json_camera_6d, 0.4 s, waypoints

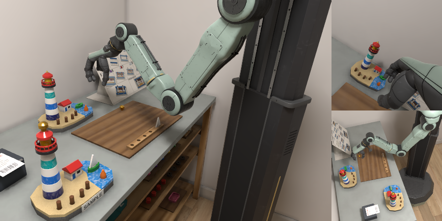R -301 -135 1207, -14 90 41, -85 -32 42, 51, tips 19 20 149, 31 91 150, 8 88 150, -13 48 80. Base. Camera 634, 6 -90 -43
{"arm": {"position": [-0.301, -0.135, 1.207], "rotation": [-0.512, 0.288, -0.809, -0.848, -0.320, 0.423], "gripper": 0.051, "thumb": [0.019, 0.020, 0.149], "index": [0.031, 0.091, 0.150], "middle": [0.008, 0.088, 0.150], "ring": [-0.013, 0.048, 0.080]}, "base": [0.000, 0.000, 0.000]}

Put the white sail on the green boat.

{"arm": {"position": [-0.190, -0.085, 1.223], "rotation": [-0.503, 0.260, -0.824, -0.851, -0.316, 0.420], "gripper": 0.035, "thumb": [0.019, 0.027, 0.148], "index": [0.031, 0.084, 0.150], "middle": [0.008, 0.082, 0.150], "ring": [-0.013, 0.048, 0.080]}, "base": [0.000, 0.000, 0.000]}
